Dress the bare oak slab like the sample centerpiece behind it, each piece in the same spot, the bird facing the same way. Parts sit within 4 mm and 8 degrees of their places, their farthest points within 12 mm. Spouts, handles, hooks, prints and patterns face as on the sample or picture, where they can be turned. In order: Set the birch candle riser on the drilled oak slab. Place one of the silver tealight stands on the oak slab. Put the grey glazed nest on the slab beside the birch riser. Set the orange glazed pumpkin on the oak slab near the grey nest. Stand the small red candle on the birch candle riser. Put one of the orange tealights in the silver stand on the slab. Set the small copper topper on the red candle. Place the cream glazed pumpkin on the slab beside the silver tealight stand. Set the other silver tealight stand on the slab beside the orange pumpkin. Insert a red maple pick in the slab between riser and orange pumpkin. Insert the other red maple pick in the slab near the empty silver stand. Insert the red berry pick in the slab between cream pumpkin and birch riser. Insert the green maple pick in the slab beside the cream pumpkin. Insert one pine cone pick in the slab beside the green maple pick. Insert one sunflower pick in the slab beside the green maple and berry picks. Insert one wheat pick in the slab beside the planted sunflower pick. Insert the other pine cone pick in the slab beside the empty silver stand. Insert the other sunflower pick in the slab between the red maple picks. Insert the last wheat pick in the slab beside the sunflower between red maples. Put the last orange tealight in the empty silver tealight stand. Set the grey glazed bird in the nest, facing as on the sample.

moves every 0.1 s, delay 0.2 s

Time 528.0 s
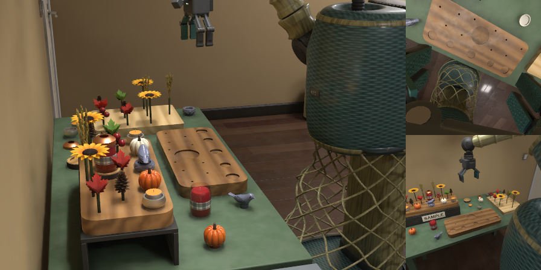C521 R496583667500600500460500592112e531501779

hold
R494505500
R485514501
R473524501
R464531502500500500494e478517493
R460535502e474520493
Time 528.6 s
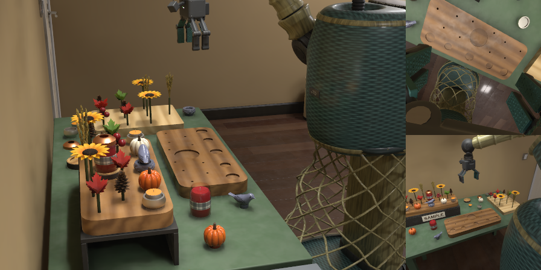C521 R490589667500600500460500592112e527503778

R459536502e475521492
R460536502e476521491
R460536502500500501496e477522490
R459535502e477523490
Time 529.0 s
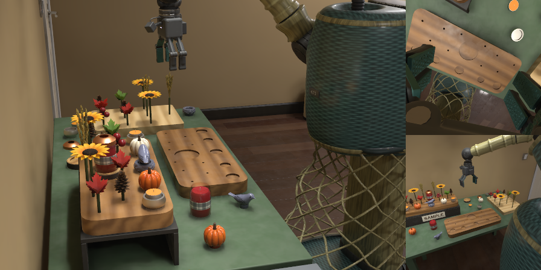C521 R472604668501600500460500592106e516513774

R459536502e477525490
R459536502e478526489
R459536501e478527488
R459535501e478528488
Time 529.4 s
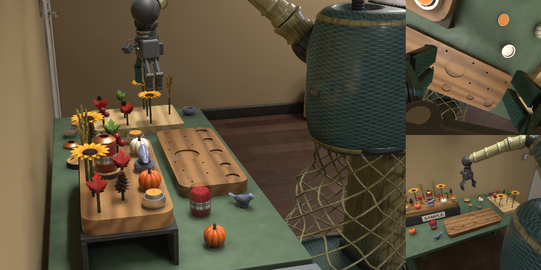C521 R454620668500600500460500592102e505524769

R459535502500500501495
R459536502
R460536501500500501493
R460536501e481534487
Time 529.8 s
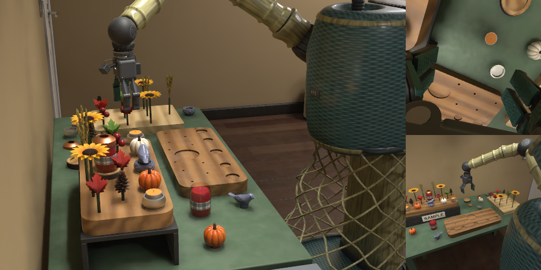C521 R435636669500600500460500592097e496537764

R459536501e481537487
R458536502e483538486
R459535502
R459535501
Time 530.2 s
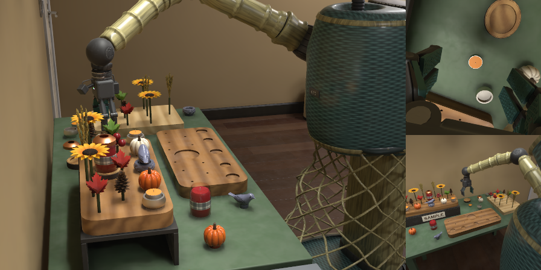C521 R417652670501600500460500592093e488553757

R460534501
R468532501
R480526500
R491516499500500501500
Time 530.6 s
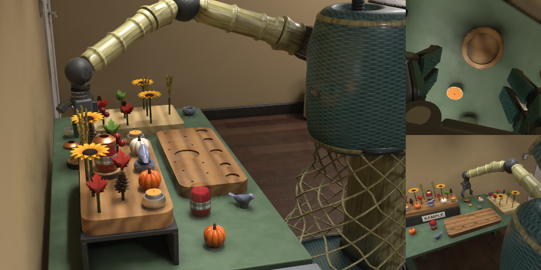C521 R400667671501600500460500592093e483571749

hold
hold
R500499500
hold
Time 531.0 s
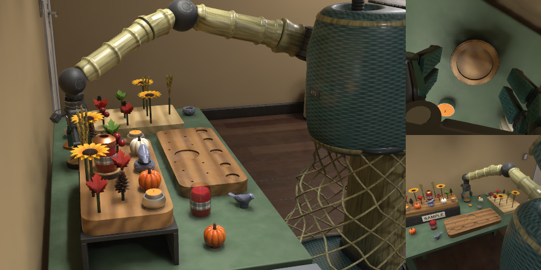C521 R398671671500600500460500592093e482575747

R499505500
R499513500e497511501
R499519500
R498519500
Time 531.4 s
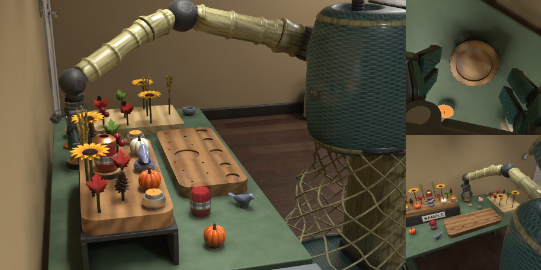C521 R398674671500600500460500592093e481577747

R500514500
R501507499
R500503500
R500501500
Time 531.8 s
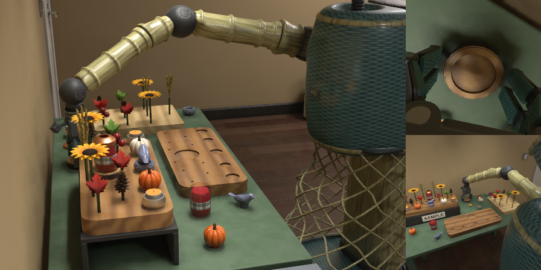C521 R397681671500600500461500592093e481581746

hold
R501499500500500500480
hold
hold
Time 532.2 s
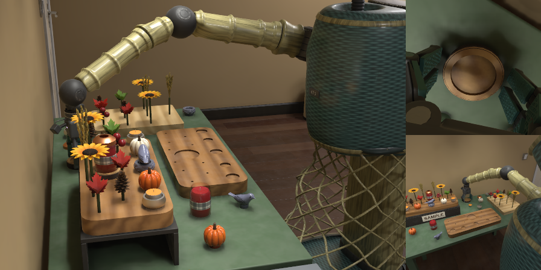C521 R397681671500600500461500592089e481581746

hold
hold
R500500500500500500493
hold
R500500500500500500504
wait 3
R503489500
R508478499
R521470499
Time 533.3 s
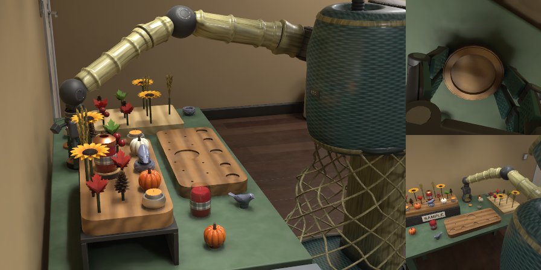C521 R397681671500600500461500592078e481580746

R536471499e507462520
R542471500
R545473499
R547478499
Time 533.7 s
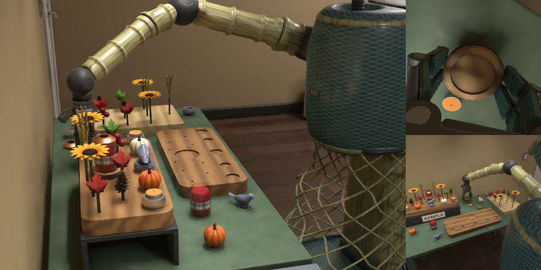C521 R409669671499600500461500592078e484563754

R549482498e513467515
R550487499e512471514
R550492500e513473510
R551496499e513476507
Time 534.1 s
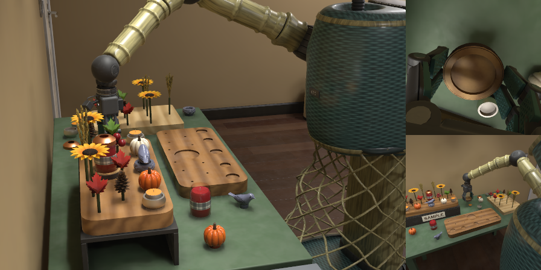C521 R429660670499600500460500592078e490548760

R552499498e513478505
R552501498e513479502
R552502499e513480500
R552504499e512482498
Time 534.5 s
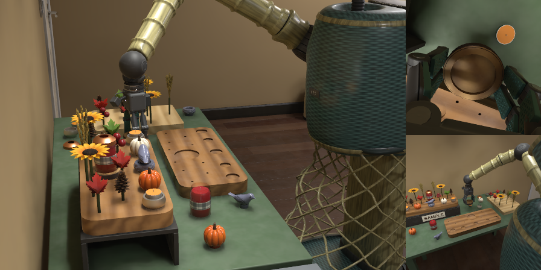C521 R451659670499600500461500592078e496537762

R551506499
R550508499
R547509499
R533511499e505495491
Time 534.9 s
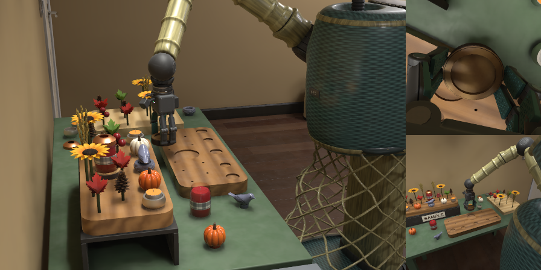C521 R474661670499600500461500592078e502529760

R519513499
R507510500
R502503500
hold
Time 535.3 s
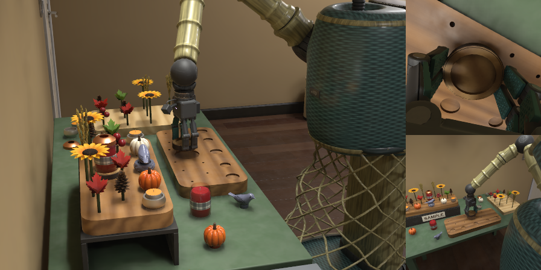C521 R486666670500600500460499592078e504527756

hold
R501506500
R503511500
R503511500
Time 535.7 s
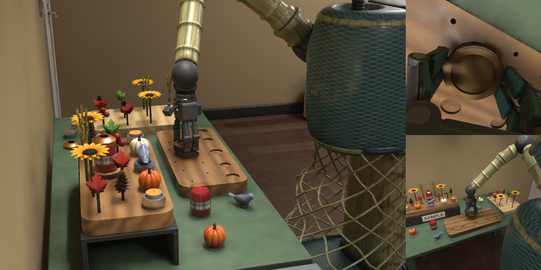C521 R487667670500600500461500592078e504528755

R501509500
R500508500
R500506500
R500503500
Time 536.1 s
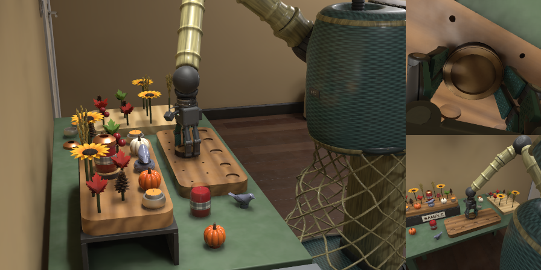C521 R487672670500600500460500592078e503529753

hold
hold
R500500500499500500513
hold
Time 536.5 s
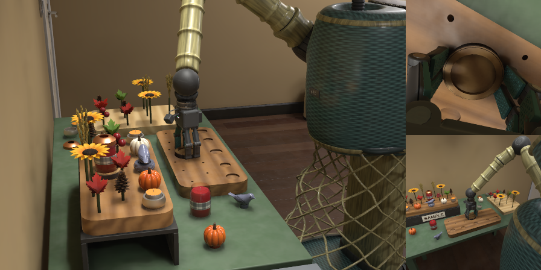C521 R487673670500600500461500592078e503530752

R500501500500500500500
hold
R500494500
R499484501e503494511
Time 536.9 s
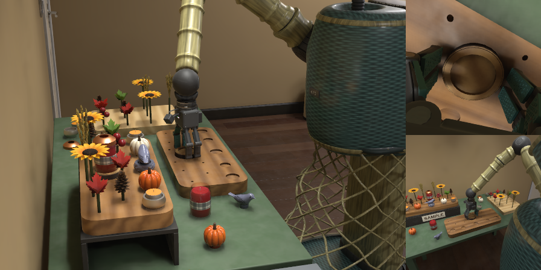C521 R487673670500600500461500592091e503530752

R491477506500500500494e502494519
R478477514e499496527
R468482520500500500491e495502531
R463491524e492507530
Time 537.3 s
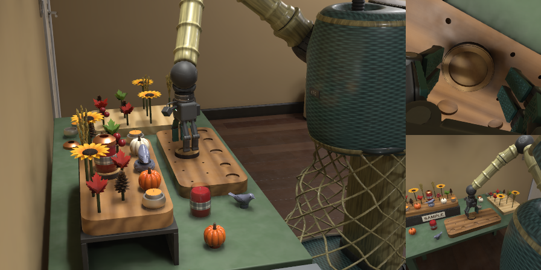C521 R483665673500600500460500592085e503528760

R460497525500500500496e491511526
R459500525e491512524
R460502525500500500494e490513522
R461504525e490514520
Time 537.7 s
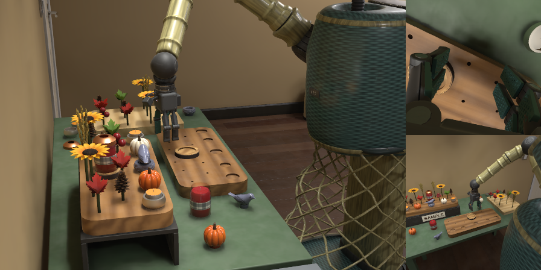C521 R465662684500600500460501592076e499532773

R461507525e490516517
R462511524e490517514
R470514520e491516509
R482515512e493512503
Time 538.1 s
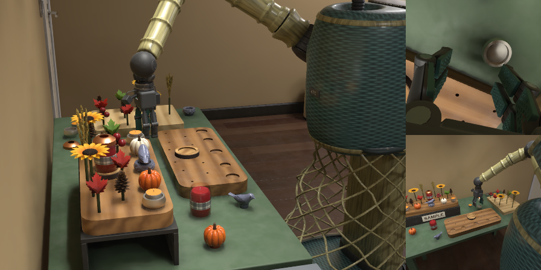C521 R448665695501600499460501592070e495539781

R493512504e496508499
R498505500e498503498
Re500500499
hold
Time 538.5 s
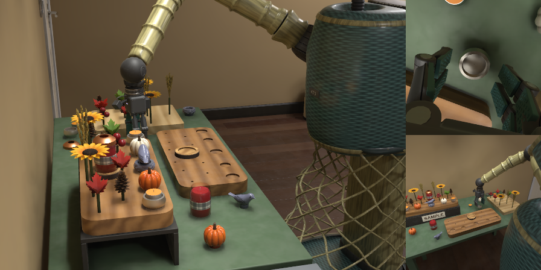C521 R443670698500600499460501592070e492543782

hold
R500509500
R500518500
R500521500501500500500
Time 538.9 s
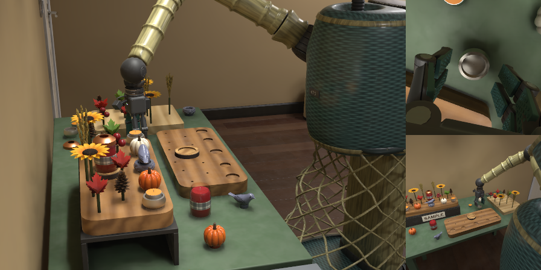C521 R443671698500600499460501592070e492544782

R500518500e494510495
R501511499
R501506500
R500502500
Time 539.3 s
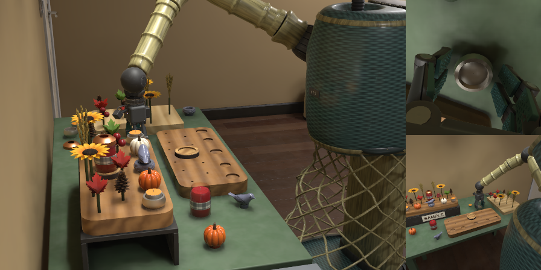C521 R443679698500600500460500592070e490548779

hold
R500500499500500500477
hold
hold
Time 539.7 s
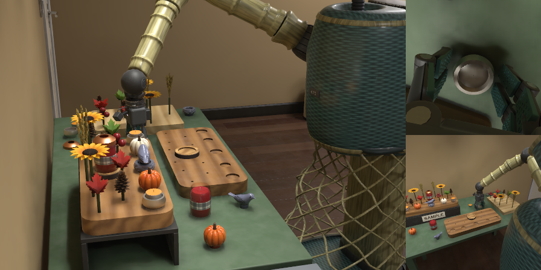C521 R443680698500600500460500592070e490548779

R500499500
hold
hold
R500499500500500501492
R501497500
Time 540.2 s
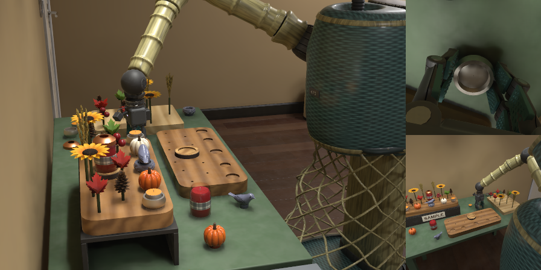C521 R442680698500600500460500592054e489548779

R504487501
R508477503
R522471510e514478519
R535470516
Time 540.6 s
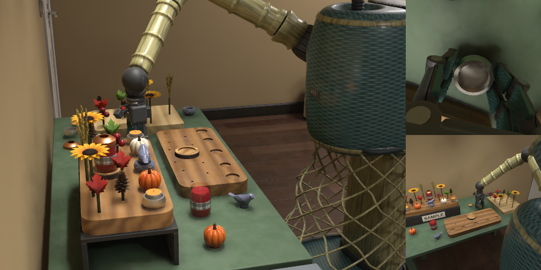C521 R444675699499600500461500592053e492544780

R543474520500500499500
R546480521e522474526
R548488521e521478524
R549494523e520480521
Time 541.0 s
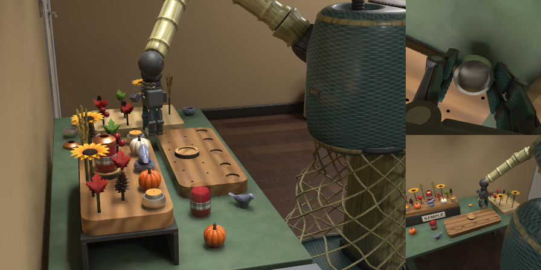C521 R461664707499600500460500592053e501531791

R550497523e519481518
R550499522e519482516
R550500522e520483514
R547501522e518485511
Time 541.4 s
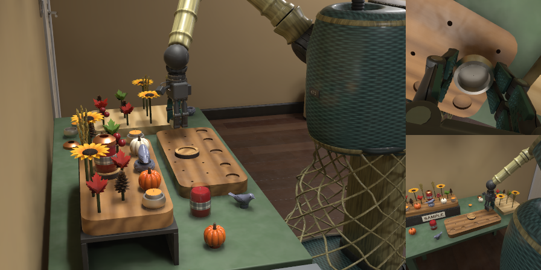C521 R483663717499600500460500592053e510522799

R535505516
R520510509
R509508504
hold
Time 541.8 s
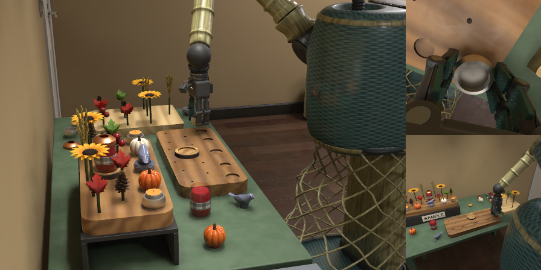C521 R498665724499600500460500592053e515517801

hold
R500500499
R500502499
R501506501
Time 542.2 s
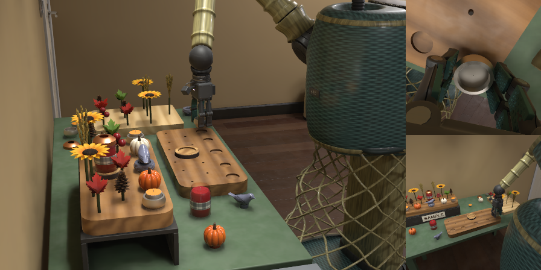C521 R499666724500600500460500592053e515517801

R502510502
R501510501
R501508499e495504497
R501507499e495505498
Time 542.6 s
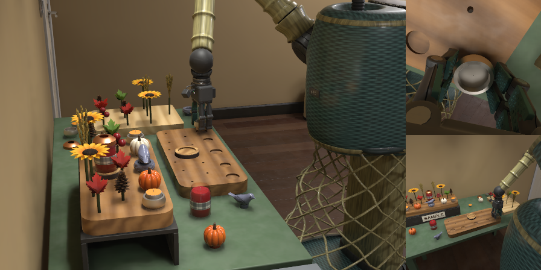C521 R499670725500600500460500592053e514518798

R500507500e496503496
R500504500e498501497
Re499500499
R501501500499500500500
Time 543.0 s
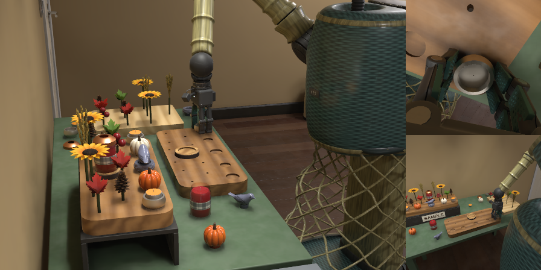C521 R499672725500600501460499592053e512520797

hold
R501501500500500500515
hold
hold
